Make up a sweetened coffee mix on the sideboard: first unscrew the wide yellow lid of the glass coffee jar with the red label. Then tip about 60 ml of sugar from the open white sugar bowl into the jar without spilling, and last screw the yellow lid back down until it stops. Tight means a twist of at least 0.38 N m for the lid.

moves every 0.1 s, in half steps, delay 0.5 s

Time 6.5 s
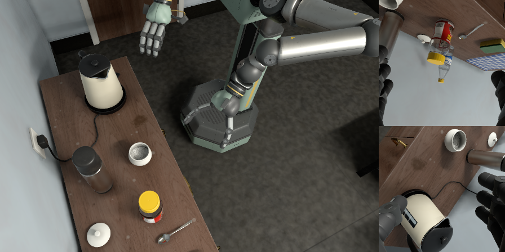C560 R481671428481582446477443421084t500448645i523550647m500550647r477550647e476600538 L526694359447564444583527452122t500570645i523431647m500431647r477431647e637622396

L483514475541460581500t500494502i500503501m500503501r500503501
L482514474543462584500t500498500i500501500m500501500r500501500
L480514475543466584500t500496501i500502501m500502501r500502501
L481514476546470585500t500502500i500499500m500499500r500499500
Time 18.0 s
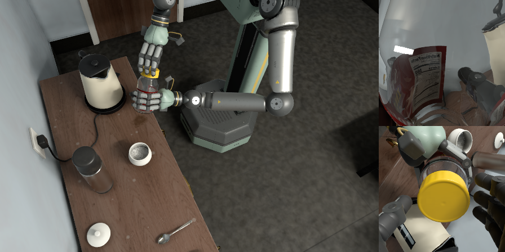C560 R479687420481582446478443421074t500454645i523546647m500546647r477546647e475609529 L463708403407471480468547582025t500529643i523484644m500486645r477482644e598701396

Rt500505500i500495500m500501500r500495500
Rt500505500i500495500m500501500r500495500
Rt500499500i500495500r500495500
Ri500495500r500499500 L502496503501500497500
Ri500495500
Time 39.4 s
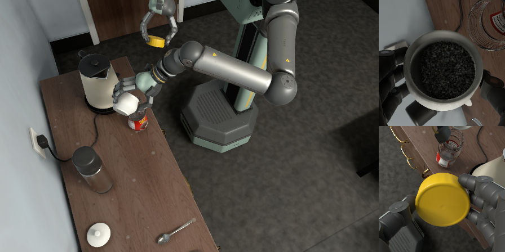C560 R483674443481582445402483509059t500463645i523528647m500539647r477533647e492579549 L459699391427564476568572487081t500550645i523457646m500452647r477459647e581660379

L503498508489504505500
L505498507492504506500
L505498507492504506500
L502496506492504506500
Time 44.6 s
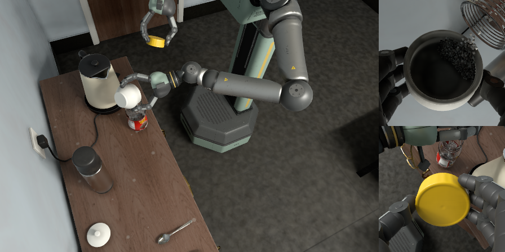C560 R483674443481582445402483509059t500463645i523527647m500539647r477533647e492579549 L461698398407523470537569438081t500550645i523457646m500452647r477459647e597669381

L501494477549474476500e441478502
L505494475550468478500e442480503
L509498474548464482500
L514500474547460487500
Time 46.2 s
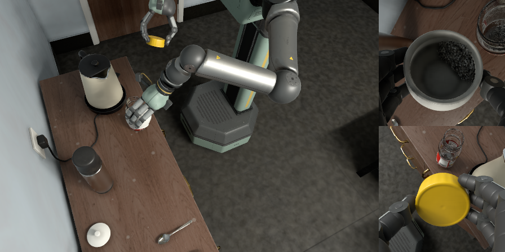C560 R483674443481582445402483509059t500463645i523527647m500539647r477533647e492579549 L472705380444581482539545580081t500550645i523457646m500452647r477459647e583657379

L490564464524468527500e523564516
L493568468520474522500e514562517
L495566475514480517500
L498560482507488510500
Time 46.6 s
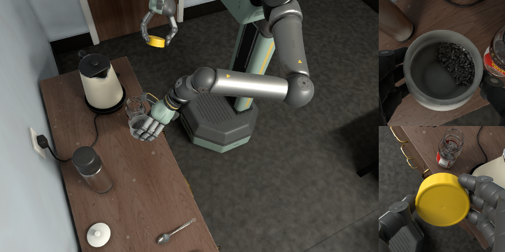C560 R483674443481582445402483509059t500463645i523527647m500539647r477533647e492579549 L473716374436575482502524597081t500550645i523457646m500452647r477459647e594661379

L499552491
L499538496
L500524500
L499512503
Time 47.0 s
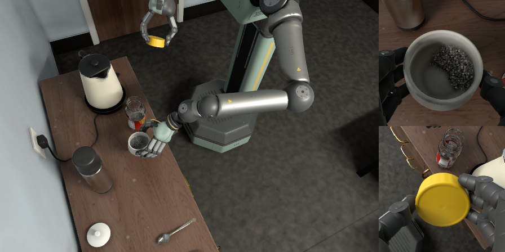C560 R483674443481582445402483509059t500463645i523527647m500539647r477533647e492579549 L471732366428566480476503597081t500550645i523457646m500452647r477459647e600672382

hold
hold
hold
hold
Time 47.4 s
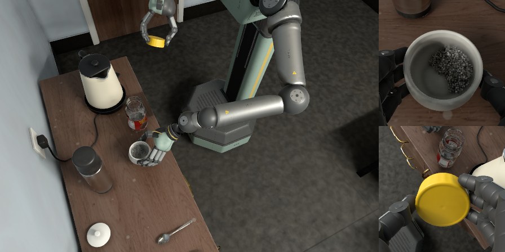C560 R483674443481582445402483509059t500463645i523527647m500539647r477533647e492579549 L470743363426564479473501596081t500550645i523457646m500452647r477459647e599678384

hold
hold
L501500502
L501502502
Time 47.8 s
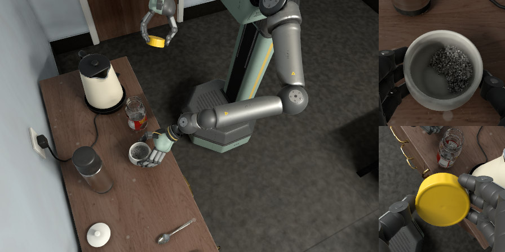C560 R483674443481582445402483509059t500463645i523527647m500539647r477533647e492579549 L470744363426564479473501596081t500550645i523457646m500452647r477459647e599679384

L502506503
L502506503
L502496503
hold
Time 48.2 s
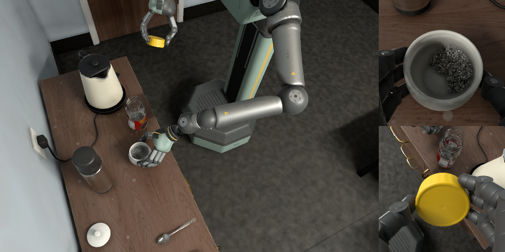C560 R483674443481582445402483509059t500463645i523527647m500539647r477533647e492579549 L470744363426564479473501596081t500550645i523457646m500452647r477459647e599679384

hold
hold
hold
hold
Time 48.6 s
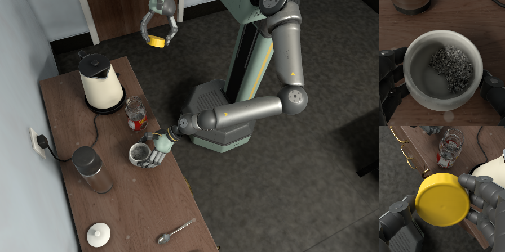C560 R483674443481582445402483509059t500463645i523527647m500539647r477533647e492579549 L470745363426564479473501596081t500550645i523457646m500452647r477459647e599680384

Lt500473497i500514499m500513500r500514499
Lt500487500i500507500m500506500r500507500
Lt500501500i500500501m500500501r500500501
Li500499500m500499500r500499500
Lt500501500
Lm500499500
Lt500501500i500499500m500499500r500499500
Lt500505500i500494500m500495500r500494500
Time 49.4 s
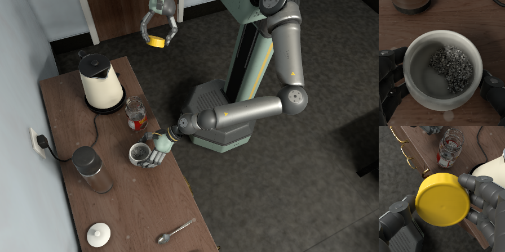C560 R483674443481582445402483509059t500463645i523527647m500539647r477533647e492579549 L470745363426564479473501596082t500551645i523456647m500451647r477458647e599680384

Lt500508500i500488500m500493500r500486500
Lt500505500i500490500r500486499
Lt500501500i500495500m500498500r500493499
Lm500501500
Ri500486496 Li500501500m500503500r500502500
L505494504t500503500i500498500m500499500r500498500
L512486507t500502500i500500499m500501500r500500501
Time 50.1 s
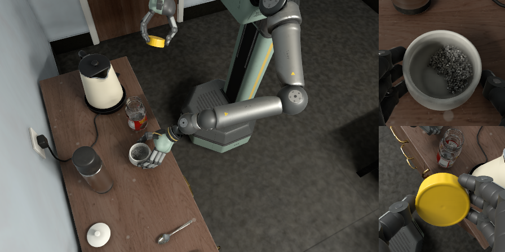C560 R483674443481582445402483509059t500463645i523527647m500539647r477533647e492579549 L470745363426564479473501596092t500555645i523450647m500446647r477452647e599680384

L523474509t500504500i500496500m500496500r500497500
L532462512t500504500i500498500m500498500r500499500
L541454518501500502500i500496500m500496500r500497500e541468496
L546448529499500503500t500505500i500495500m500495500r500494500e552486505
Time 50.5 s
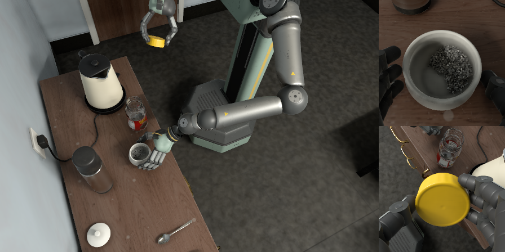C560 R483674443481582445402483509059t500463645i523527647m500539647r477533647e492579549 L470745363426564479473501596094t500556645i523445647m500445647r477445646e599680384

L544446540497500509500e560494513
L538452552496500515500e558482511
L529456567493500522500t500502500e549470508
L520462583490500528500
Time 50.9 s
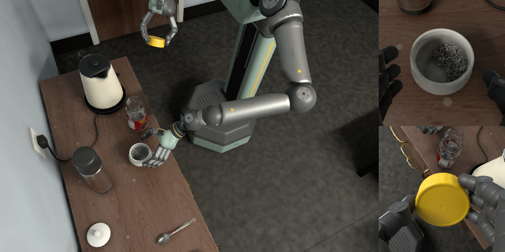C560 R483674443481582445402483509059t500463645i523527647m500539647r477533647e492579549 L475740364426564478473501596099t500559645i523442647m500442647r477443647e604675383

L516466591490500531500
L517468592491500533500
L518470590489500534500
L519472591489498534500
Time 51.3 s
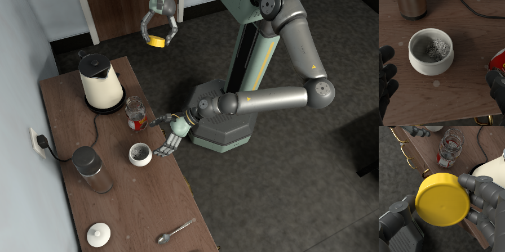C560 R483674443481582445402483509059t500463645i523527647m500539647r477533647e492579549 L485728373421557476472500596108t500564645i523438647m500438647r477437647e616670385

L519472584490496531500
L516474574490498528500
L511482558493498522500
L507488542496498515500
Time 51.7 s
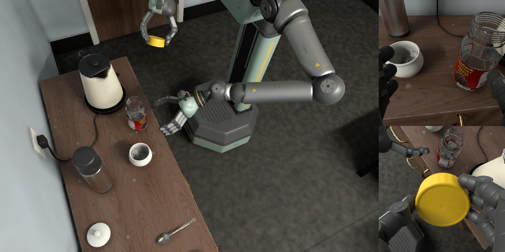C560 R482674443481582445402483509059t500463645i523527647m500539647r477533647e492579549 L489720392411536473471500596109t500565645i523438647m500438647r477437647e623667386

L504492524497500509500
hold
hold
hold
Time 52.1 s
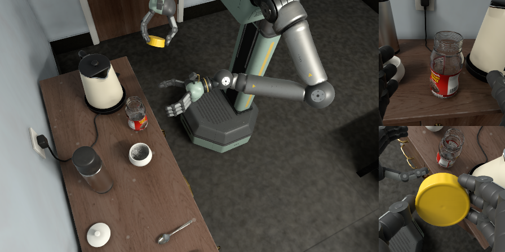C560 R483674443481582445402483509059t500463645i523527647m500539647r477533647e492579549 L493714409406514470469500595110t500565645i523438647m500438647r477437647e628687396

L499500503t500498500m500499500
L493508500i500501500m500501500r500501500
L485520496t500497500
L473538489499500503500i500500499m500499500
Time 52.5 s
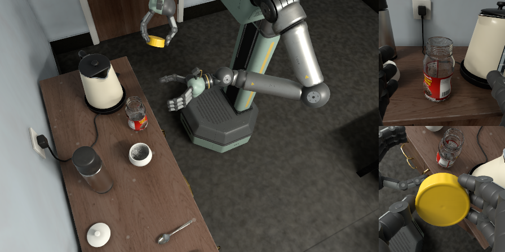C560 R483674443481582445402483509059t500463645i523527647m500539647r477533647e492579549 L494712412405509469469500595110t500565645i523438647m500438647r477437647e629694402

L461554485t500494501i500502500m500501500r500502500
L450568481499500503500t500498500i500502500m500502500r500502500
L444576478498500504500t500498501m500501500r500501500
L439568479t500491501i500506501m500505501r500505501e444548524
L435556476t500500499i500503500m500501500r500502500e439540517
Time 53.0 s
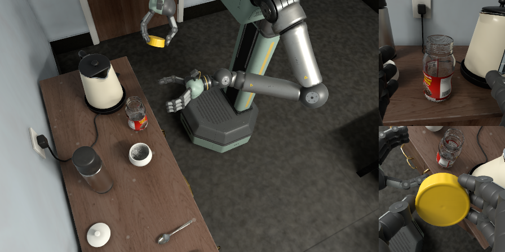C560 R483674443481582445402483509059t500463645i523527647m500539647r477533647e492579549 L492715412405509469469500595107t500563645i523438647m500438647r477438647e628696403

L435540476t500499500i500503500m500503500r500504500e439532513
L434528477500500500500t500501499i500503499m500502499r500503499e437528511
L436516478t500499499i500504499m500503499r500504499e439522510
L442510482t500498500i500504500m500503500r500504500e444516507
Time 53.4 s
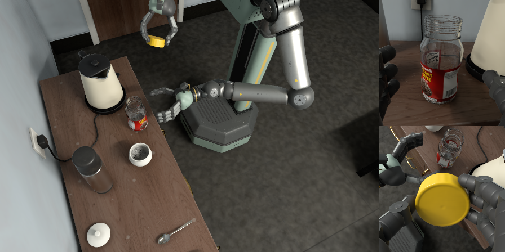C560 R483674443481582445402483509059t500463645i523527647m500539647r477533647e492579549 L481729407405506469469499595103t500560645i523440647m500439647r477439647e621708409

L453504484t500497500i500505500m500504500r500505500e452510504
L462500487t500497500i500506500m500505500r500506500e461506503
L473498492t500497500e471504503
L484498499t500497500i500505500m500505500r500505500e481504504
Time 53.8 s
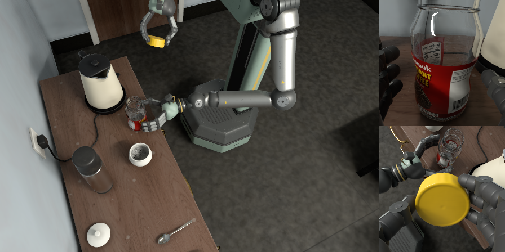C560 R483674443481582445402483509059t500463645i523527647m500539647r477533647e492579549 L466739402405505469469500595098t500558645i523444647m500442647r477444647e607716412

L494498499500498500500t500497500i500506500m500505500r500505500e490502500
Lt500496500m500505500r500505500e494500499
Lt500496500i500505500m500505500r500505500
Lt500495500i500505500m500505500r500505500
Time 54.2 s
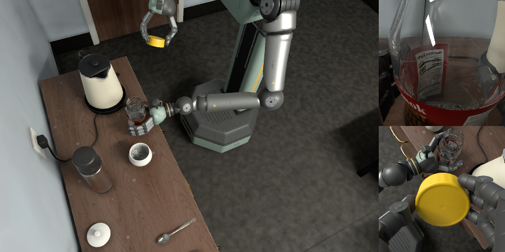C560 R483674443481582445402483509059t500463645i523527647m500539647r477533647e492579549 L454741398405505469469500595091t500555645i523450646m500447647r477449647e597718414

Lt500495500i500505500m500505500r500505500
Lt500495500i500505500m500505500r500505500
Lt500501500i500505500m500505500r500505500
Li500505500m500505500r500505500
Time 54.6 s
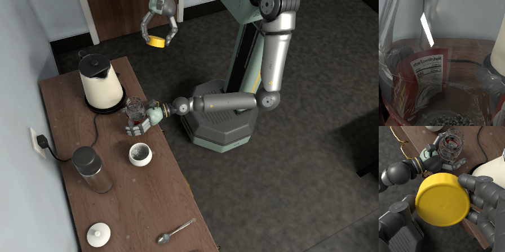C560 R483674443481582445402483509059t500463645i523527647m500539647r477533647e492579549 L452741398405505469469499595083t500553645i523456646m500452647r477455646e595719414

Li500505500m500505500r500505500
Li500505500m500505500r500505500
Li500505500m500505500r500505500
Li500505500m500505500r500505500
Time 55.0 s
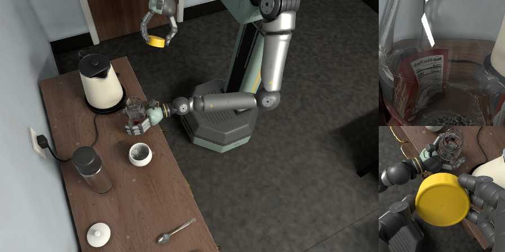C560 R483674443481582445402483509059t500463645i523527647m500539647r477533647e492579549 L452741398405505469469499595073t500548645i523461646m500458647r477460646e595719414

Li500505500m500505500r500505500
Li500505500m500505500r500505500
Li500505500m500505500r500505500
Li500505500m500505500r500505500
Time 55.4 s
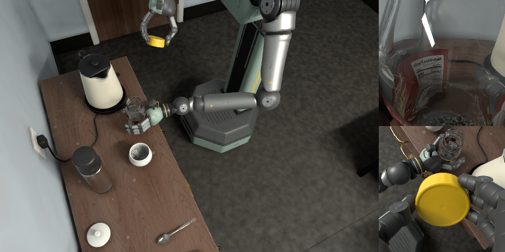C560 R483674443481582445402483509059t500463645i523527647m500539647r477533647e492579549 L452741398405505469468499595069t500550645i523467646m500463647r477466646e595719414

Li500505500m500505500r500505500
Li500505500m500505500r500505500
Li500505500m500505500r500505500
Li500504500m500505500r500505500
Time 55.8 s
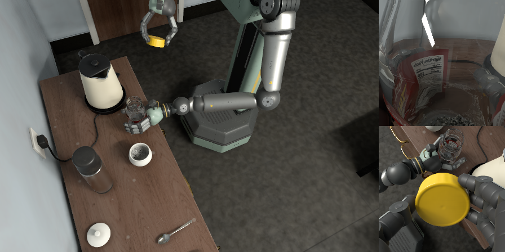C560 R483674443481582445402483509059t500463645i523527647m500539647r477533647e492579549 L452741398405505469469499595064t500550645i523472646m500468647r477471647e595719414

Li500504500m500505500r500505500
Li500499500m500505500r500505500
Li500499500m500505500r500505500
Lm500505500r500499500
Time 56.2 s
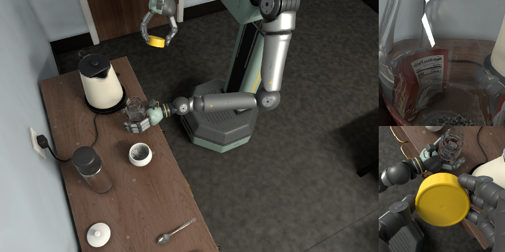C560 R483674443481582445402483509059t500463645i523527647m500539647r477533647e492579549 L452741398405505469469499595059t500550645i523477646m500473647r477476646e595719414

Lm500505500
Lm500505500
Lm500505500
Lm500505500
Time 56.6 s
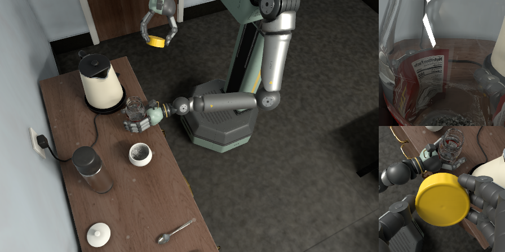C560 R483674443481582445402483509059t500463645i523527647m500539647r477533647e492579549 L452741397405505469469499595053t500550645i523482646m500480647r477482647e595719414

Lt500489500i500504499m500503499r500504499
Lt500479498i500508497m500507496r500509497
Lt500472496i500512496m500510495r500512496
Lt500479497m500511495r500511496
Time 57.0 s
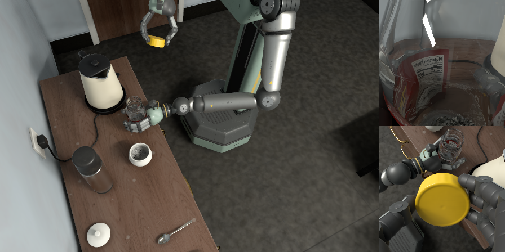C560 R483674443481582445402483509059t500463645i523527647m500539647r477533647e492579549 L452741397405505469469500595047t500550645i523480646m500485647r477481647e595718414

Lt500482496i500512497m500516495r500516495
Lt500485497r500516496
Li500509498
Li500508499r500513497
